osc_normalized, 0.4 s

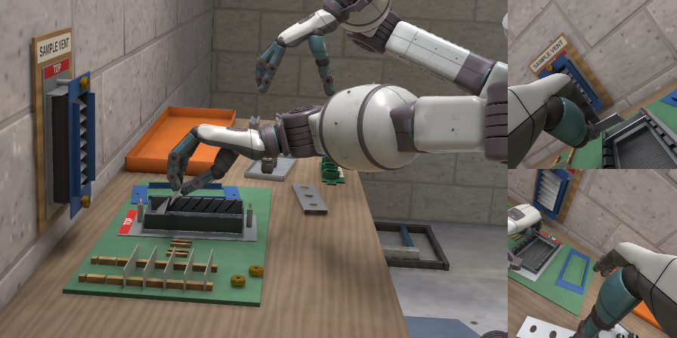R 700 -16 259, 0 0 -100, 100 0 0, 119, tips 21 -14 152, 30 130 154, 6 130 155. L 909 248 107, 58 8 -81, -81 -2 -59, 0, tips 21 -48 153, 30 -65 154, 6 -67 154. Base. Camera 757 1595 512, 1 -96 -26, -100 -3 5

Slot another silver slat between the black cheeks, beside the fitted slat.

[0.000, 0.000, 0.000, 0.000, 0.000, 0.000, -1.00, 0.000, 0.000, 0.000, 0.000, 0.000, 0.000, 0.000, 0.000, 0.000, -0.094, -0.233, -0.106, 0.015, -0.159, 0.021, 1.00, 0.000, 0.000, 0.000, 0.000, 0.000, 0.000, 0.000, 0.000, 0.000, 0.000, 0.000, 0.000]
